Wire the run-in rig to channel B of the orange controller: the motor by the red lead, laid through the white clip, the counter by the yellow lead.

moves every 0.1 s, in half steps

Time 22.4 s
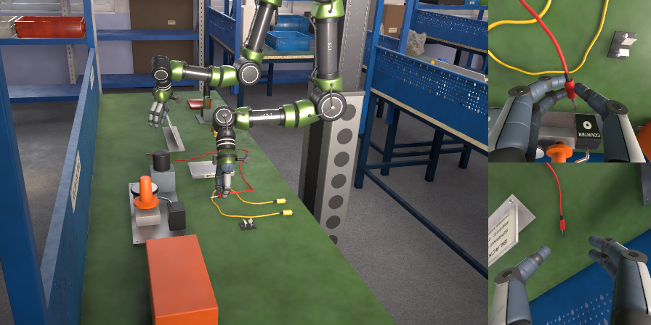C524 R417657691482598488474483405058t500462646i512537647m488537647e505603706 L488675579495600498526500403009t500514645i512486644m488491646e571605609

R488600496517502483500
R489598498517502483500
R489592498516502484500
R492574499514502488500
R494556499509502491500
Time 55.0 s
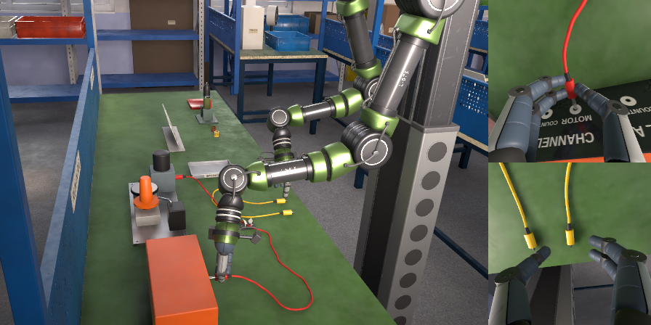C524 R539680600505600502480499598058t500462646i512537647m488537647e612597633 L491680481494600501493500400009t500514644i512486644m488491646e579603514

L463496492
L465498493
L464496491t500479490i500509496m500527484
L459496490t500476488i500513495m500530482
L460498489t500472484i500515493m500532479
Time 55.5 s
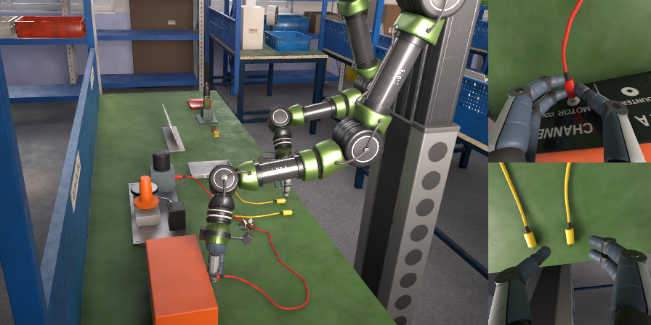C524 R539680600505600502480499598058t500462646i512537647m488537647e612597633 L487680480495600501493500400009t500514644i512485644m488491646e572601513

L457498489t500469480i500518492m500528484
L456496490
hold
L473498492
R496500498 L482498496
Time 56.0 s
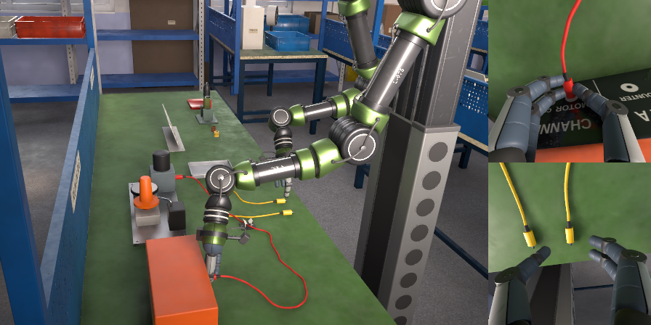C524 R539680600505600502480499598058t500462646i512537647m488537647e612597633 L485680479494600500495499400008t500512643i512484644m488489647e569600512

L492498499
L496498501
L500498503
L500498503
L498498501
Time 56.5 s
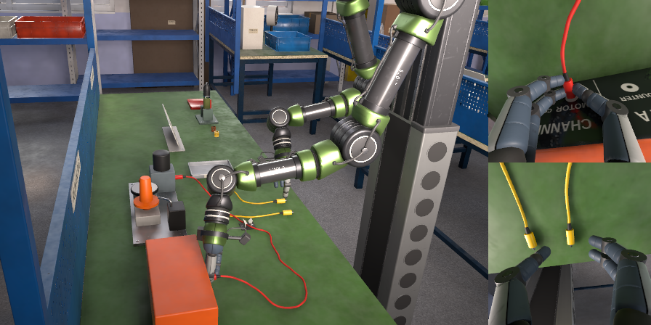C524 R539680600505600502480499598058t500462646i512537647m488537647e612597633 L485680479493600500494500400008t500512643i512484644m488490647e571601512

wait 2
L496498501
L490498500
L483498497
L474498494
L465496493
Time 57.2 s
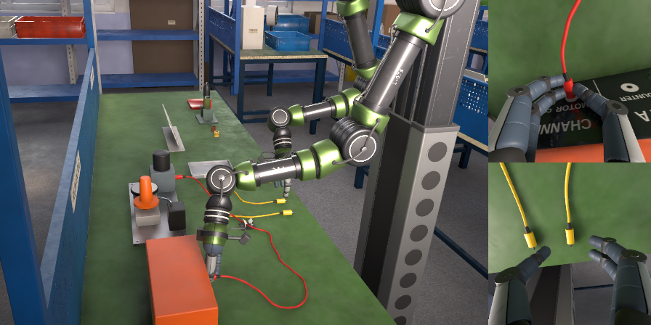C524 R539680600505600502480499598058t500462646i512537647m488537647e612597633 L485680479494600500495500400008t500512643i512484644m488490647e570601512

L459496490
L454496491
L453496489
L460496492
L468496493
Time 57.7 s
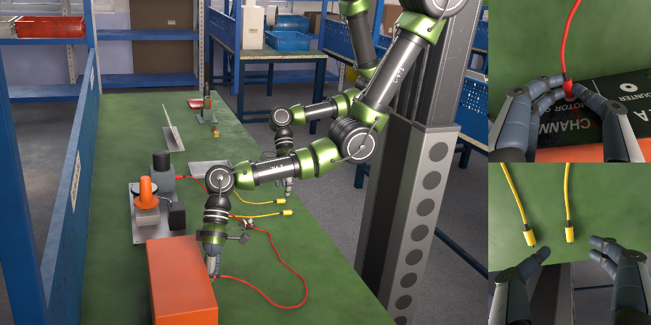C524 R540680600504600501480499598058t500462646i512537647m488537647e612597633 L485680479494600499496499400008t500510642i512483644m488488647e568600512

L480498497
L493498500
L497498502
L501498504
L500498503
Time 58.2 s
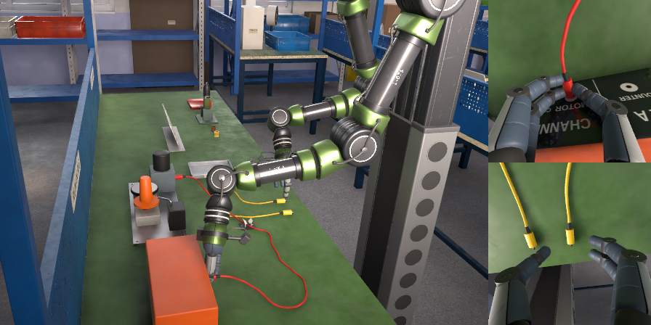C524 R539680600505600502480499598058t500462646i512537647m488537647e612597633 L485680479493600500495499400008t500511642i512483644m488489647e571601512

hold
hold
hold
L494498502
L491498501
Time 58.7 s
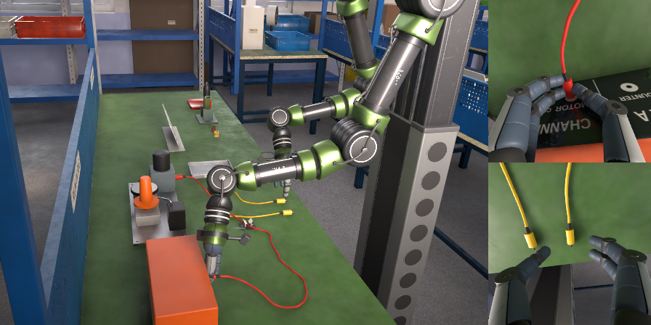C524 R539680600505600502480499598058t500462646i512537647m488537647e612597633 L485680479493600500495500400008t500511643i512484644m488489647e571601512

L483498500
L473498497
L464498494
L454496491
L447496488
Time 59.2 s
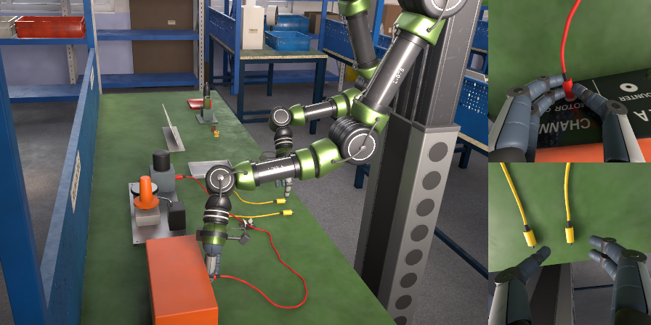C524 R540680600504600501480499598058t500462646i512537647m488537647e613597633 L485680479494600500496499400008t500510642i512483644m488488647e569600512

L442496487
hold
L446496489
L457496491
L469496495
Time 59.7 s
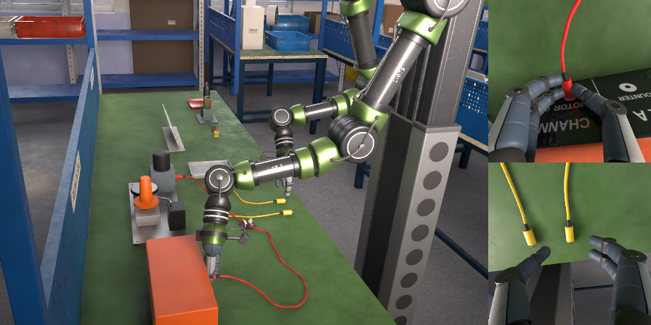C524 R540680600504600501480499598058t500462646i512537647m488537647e612598633 L484680479493600499497498400008t500509642i512482644m488488647e567599512

L482496498
L492498503
L498498504
L501498504
L501498504
